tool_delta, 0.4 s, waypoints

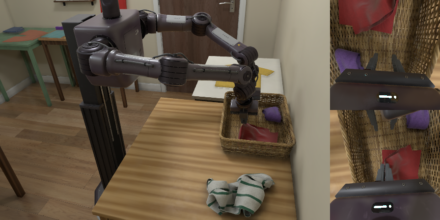R 304 725 988, 15 94 30, 95 -5 -30, 2. L 351 759 1110, 0 99 -13, -95 4 29, 40. Base. Camera 820, -4 54 84, 100 8 0

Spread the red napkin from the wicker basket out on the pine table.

R466502445498490499502 L546500500499496500500 B500500500
